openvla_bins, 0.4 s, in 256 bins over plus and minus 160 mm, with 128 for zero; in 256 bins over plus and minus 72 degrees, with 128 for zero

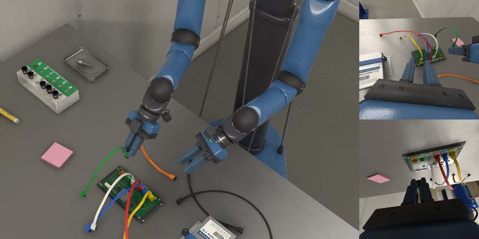R -155 97 1818, -45 84 31, 73 54 -41, 13. L 18 134 1723, -77 60 22, -40 -72 57, 25. Camera 1589, 4 -64 -77

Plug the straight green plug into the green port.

130 169 154 128 128 128 0 128 128 128 128 128 128 67
